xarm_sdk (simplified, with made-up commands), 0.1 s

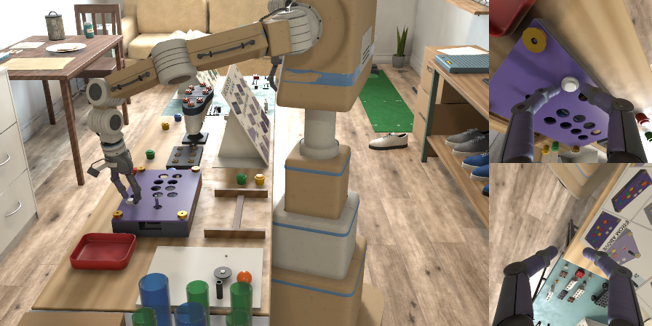R 238 -368 162, 0 0 -100, 72 69 0, 36, tips 0 -27 146, 0 26 147. L 422 461 76, -7 -16 -98, 93 -37 -1, 28, tips 0 22 146, 0 -23 147. Base. Camera -314 1497 749, 32 -84 -43, -94 -35 -2
right.set_servo_cartesian([237.9, -368.3, 161.8, -179.9, 0.0, 133.8])
right.set_gripper_position(246)
right.move_thumb(0.0, -27.0, 146.2)
right.move_index(0.0, 26.1, 146.9)
left.set_servo_cartesian([422.1, 461.4, 75.6, -179.7, 10.0, 68.2])
left.set_gripper_position(192)
left.move_thumb(0.0, 22.2, 146.0)
left.move_index(0.0, -22.9, 146.9)
base.move(0.0, 0.0, 0.0)

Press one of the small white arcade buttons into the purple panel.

right.set_servo_cartesian([238.0, -368.0, 161.9, -179.9, 0.0, 133.8])
right.set_gripper_position(244)
right.move_index(0.0, 26.0, 147.0)
left.set_servo_cartesian([422.1, 461.2, 76.3, -179.7, 10.0, 68.2])
left.set_gripper_position(212)
left.move_thumb(0.0, 24.2, 146.1)
left.move_index(0.0, -23.8, 146.9)
